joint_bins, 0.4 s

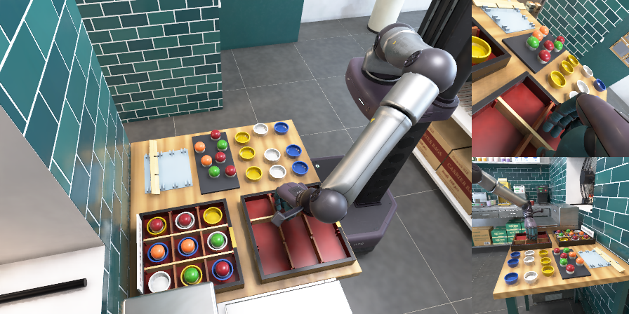R joints -68 70 -31 59 -2 78 126, 465 383 49, 1 -2 -100, 26 -97 2, 22, tips 15 28 125, 21 65 126, 4 65 126, -13 66 121, -27 67 109. Torso joints 680. Base. Camera 659 815 831, -8 -64 -77, -99 13 0

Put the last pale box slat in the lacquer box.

146 118 125 149 107 77 77 147 128 119 128 128 138 128 128 138 128 128 138 128 128 139 129 128 128 128 128
